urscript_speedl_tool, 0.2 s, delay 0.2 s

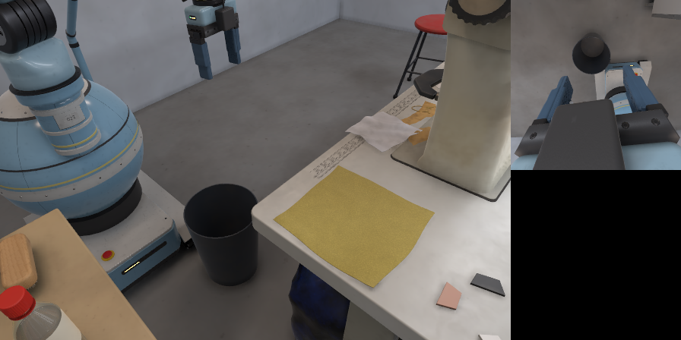R -96 291 697, 2 100 -2, -63 0 -77, 77. Camera 1221, -5 64 76, 100 8 0

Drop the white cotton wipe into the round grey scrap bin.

speedl(in_tool([0.166, -0.148, 0.054, 0.00, 0.03, -0.13]), a=5)
rq_move(65)
